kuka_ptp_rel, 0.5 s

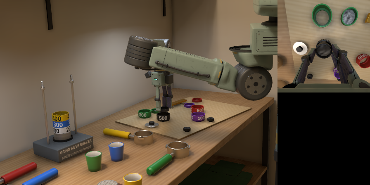R joints -16 107 90 112 74 84 -69, 568 -298 74, 0 0 -100, -45 -90 0, 49. Torso joints 606. Base. Camera 278 1260 509, 24 -94 -23, -97 -23 -5

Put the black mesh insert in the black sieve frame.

PTP_REL {A1 0.27, A2 -0.79, A3 1.37, A4 0.31, A5 1.26, A6 -1.02, A7 -0.33}
GRIP(39.5)
